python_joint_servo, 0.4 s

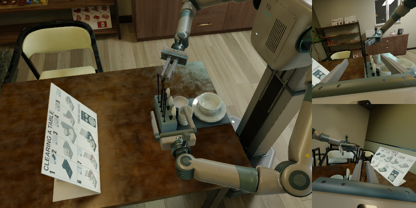R joints 31 54 -65 125 -30 -10 -102, 542 -66 244, 57 82 -8, 82 -57 3, 18. L joints 41 45 -54 84 144 -64 -94, 582 125 224, -7 -99 -10, -100 7 0, 128. Torso joints 797. Base. Camera 809 712 1039, -18 -61 -77, -97 26 2
right.servo_j([0.543, 0.942, -1.136, 2.184, -0.521, -0.169, -1.777])
right.gripper.move(0.018)
left.servo_j([0.712, 0.787, -0.937, 1.475, 2.519, -1.112, -1.633])
left.gripper.move(0.128)
torso.move(0.797)
base.move(0.000, 0.000, 0.000)

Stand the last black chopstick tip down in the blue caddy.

right.servo_j([0.520, 0.876, -1.185, 2.316, -0.538, -0.529, -1.846])
